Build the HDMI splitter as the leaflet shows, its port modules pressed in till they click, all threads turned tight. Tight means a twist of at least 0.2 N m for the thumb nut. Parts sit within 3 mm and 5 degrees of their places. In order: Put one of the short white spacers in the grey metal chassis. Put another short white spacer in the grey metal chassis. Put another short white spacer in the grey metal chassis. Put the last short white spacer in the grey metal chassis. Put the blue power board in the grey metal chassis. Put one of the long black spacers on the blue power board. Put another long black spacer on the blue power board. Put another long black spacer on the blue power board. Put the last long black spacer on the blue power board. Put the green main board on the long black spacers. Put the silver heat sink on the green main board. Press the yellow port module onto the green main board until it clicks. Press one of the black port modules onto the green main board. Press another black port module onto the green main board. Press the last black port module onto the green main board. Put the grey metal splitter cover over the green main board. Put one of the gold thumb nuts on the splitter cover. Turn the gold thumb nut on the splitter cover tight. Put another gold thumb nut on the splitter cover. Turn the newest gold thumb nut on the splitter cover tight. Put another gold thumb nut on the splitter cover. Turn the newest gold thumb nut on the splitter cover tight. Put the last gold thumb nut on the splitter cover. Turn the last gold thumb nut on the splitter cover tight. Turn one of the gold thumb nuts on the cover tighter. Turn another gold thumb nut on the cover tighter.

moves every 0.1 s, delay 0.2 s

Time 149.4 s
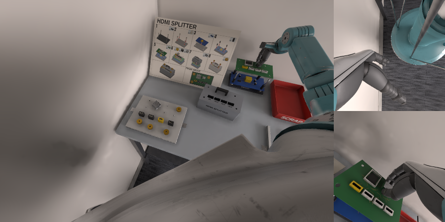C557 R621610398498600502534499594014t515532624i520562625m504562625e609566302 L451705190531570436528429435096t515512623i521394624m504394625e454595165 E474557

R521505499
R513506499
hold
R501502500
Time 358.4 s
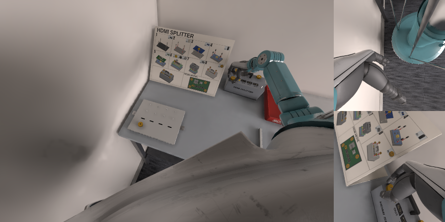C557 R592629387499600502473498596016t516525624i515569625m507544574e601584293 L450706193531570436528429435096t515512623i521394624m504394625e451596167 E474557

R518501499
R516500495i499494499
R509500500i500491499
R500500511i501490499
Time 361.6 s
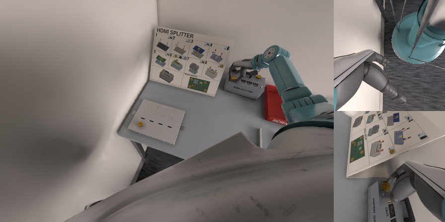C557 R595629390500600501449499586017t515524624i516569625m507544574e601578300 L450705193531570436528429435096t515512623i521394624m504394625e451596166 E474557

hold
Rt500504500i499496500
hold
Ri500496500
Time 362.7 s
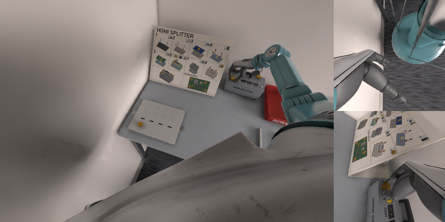C557 R595629390500600501446499584010t515529624i516566625m507544574e601577301 L450706193531570436528429435096t515512623i521394624m504394625e451596167 E474557

R500500499499504500500t502524491m500500497
R500500498499510500500m500500497
R500500498499515500500m500500497
R500500498499516500500m500500497
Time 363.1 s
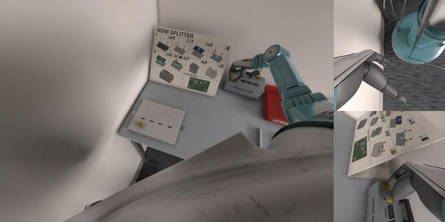C557 R595629390500600501447499585008t515531624i515564625m507544571e601577301 L450705193531570436528429435096t515512623i521394624m504394625e451596166 E474557

R500500499500516500500
R500500499500516500500t506523491m500500497
R501500499500517500500
R501500499500517500500t507523492m500500497
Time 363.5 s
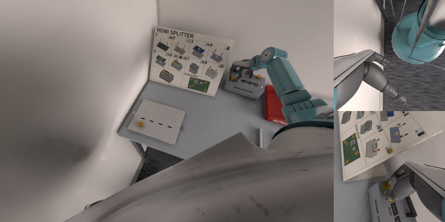C557 R595629390500600500468500595007t512531623i515564625m507544567e601580297 L450705193531570436528429435096t515512623i521394624m504394625e451596166 E474557

R500500499500516499500
R500500499499516499500
R500500499499516500500m500501499
R500500499500517500500
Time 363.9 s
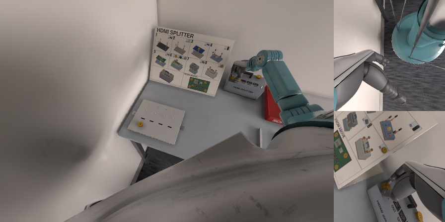C557 R595629390499600500488500599008t513531624i515564625m507544564e600583294 L450705193531570436528429435096t515512623i521394624m504394625e451596166 E474557

R501500499500513500500
hold
hold
R500500499500502500500t508523491
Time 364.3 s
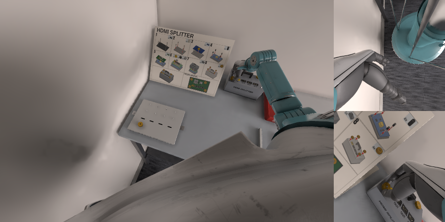C557 R595629390500600500512500599008t513531624i515564625m507545563e598585294 L450705193531570436528429435096t515512623i521394624m504394625e451596166 E474557

R500500499500507500500
R500500498499513500500
R500499499499516500500
R500499499500517500500
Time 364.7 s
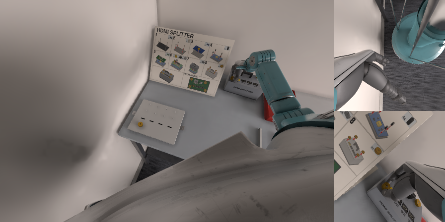C557 R595629390500600500517500599008t513531624i516564625m507545563e597586294 L450705193531570436528429435096t515512623i521394624m504394625e451596166 E474557

R500500499500517500500
R500500499500517500500
R500500499499516500500
R499499499499515500500
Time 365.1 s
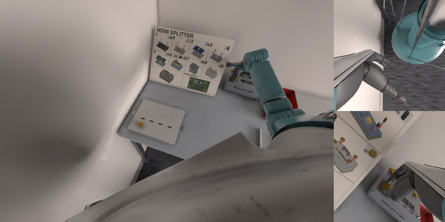C557 R595629390499600500539500592008t514531623i516564625m507545563e592588295 L450705193531570436528429435096t515512623i521394624m504394625e451596166 E474557

R499499499500510499500
Rt508523492
hold
hold
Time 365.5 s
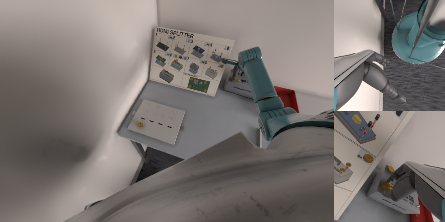C557 R595629390500600500556500583008t513531623i516564625m507545563e588590297 L450705192531570436528429435096t515512623i521394624m504394625e451596166 E474557

R500500499499505501500
R500500499499510501500t509523491
R500500499499512500500
R499500499500512500500
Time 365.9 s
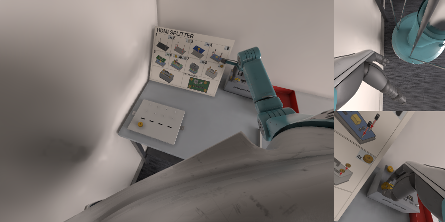C557 R595629390500600500558500581008t513531624i516564625m507545563e587590297 L450705193531570436528429435096t515512623i521394624m504394625e451596166 E474557

R499500500500508500500
hold
hold
Rt508518494i502481494
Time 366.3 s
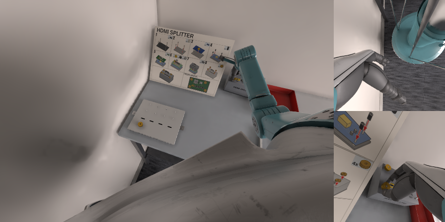C557 R595629390500600500570500572008t514531624i516564625m507545563e584590299 L450705193531570436528429435096t515512623i521394624m504394625e451596166 E474557

Rt503506498i501493498
Rt500499500i500501500
Rt500499500i500501500
Rt500498500i500501500
Rt500498500i500502500
Rt501494500i500504500m500500502
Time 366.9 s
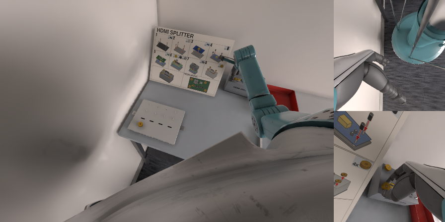C557 R595629390500600500570501571011t513529624i516566626m507545563e584590300 L450706193531570436528429435096t515512623i521394624m504394625e451596166 E474557

Ri499505500m500499506
Ri499503500m500498507
Rt501498501i499500500m499499507
Rm499500506
